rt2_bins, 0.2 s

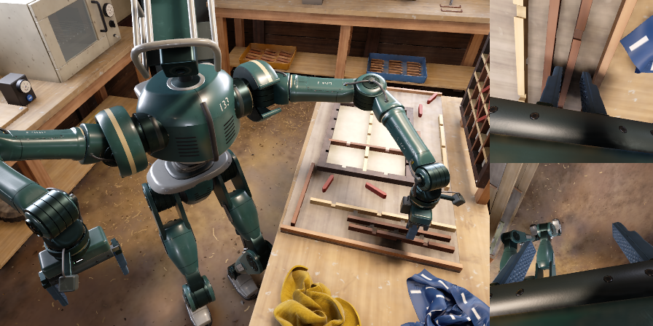R 370 -388 1071, 0 0 -100, 0 -100 0, 110. L 550 388 866, 0 0 -100, 63 -78 0, 26. Base. Camera 871 -310 1715, -65 37 -67, 53 85 -5

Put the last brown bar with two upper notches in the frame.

0 128 128 128 128 128 128 0 128 128 117 128 128 128 195 128 128 128
